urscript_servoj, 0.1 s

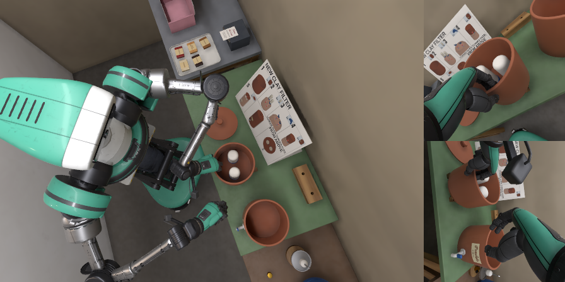R joints 51 54 -47 122 67 -60 -37, 482 -104 245, 49 -5 -87, 11 99 1, 35, tips 15 22 124, 23 72 126, 6 71 125, -10 40 66, -21 40 60. L joints 93 24 -107 122 54 -106 141, 380 60 156, 2 1 -100, -74 -67 -2, 0, tips 14 -47 122, 24 -61 125, 7 -63 125, -10 -43 56, -22 -42 51. Torso joints 277. Base. Camera 501 -15 1191, -16 19 -97, 93 37 -9
servoj([0.8893, 0.9509, -0.8260, 2.1304, 1.1711, -1.0401, -0.6505]) # right
rq_move(163) # right
set_thumb([0.015, 0.022, 0.124]) # right
set_index([0.023, 0.072, 0.126]) # right
set_middle([0.006, 0.071, 0.125]) # right
set_ring([-0.010, 0.040, 0.066]) # right
set_little([-0.021, 0.040, 0.060]) # right
servoj([1.6152, 0.4249, -1.8756, 2.1303, 0.9455, -1.8466, 2.4682]) # left
rq_move(255) # left
set_thumb([0.014, -0.047, 0.122]) # left
set_index([0.024, -0.061, 0.125]) # left
set_middle([0.007, -0.063, 0.125]) # left
set_ring([-0.010, -0.043, 0.056]) # left
set_little([-0.022, -0.042, 0.051]) # left
set_torso([0.277])
set_base([0.000, 0.000, 0.0000])

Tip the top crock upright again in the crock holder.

servoj([0.8898, 0.9488, -0.8271, 2.1274, 1.1708, -1.0402, -0.6520]) # right
rq_move(174) # right
set_thumb([0.015, 0.023, 0.124]) # right
set_index([0.023, 0.070, 0.126]) # right
set_middle([0.006, 0.070, 0.125]) # right
set_little([-0.021, 0.040, 0.059]) # right
servoj([1.6006, 0.4331, -1.8796, 2.1197, 0.9399, -1.8235, 2.4585]) # left
set_thumb([0.014, -0.046, 0.122]) # left
set_index([0.023, -0.061, 0.125]) # left
set_middle([0.008, -0.063, 0.125]) # left
set_ring([-0.010, -0.043, 0.055]) # left
set_little([-0.021, -0.041, 0.052]) # left
set_base([0.000, 0.000, -0.0001])
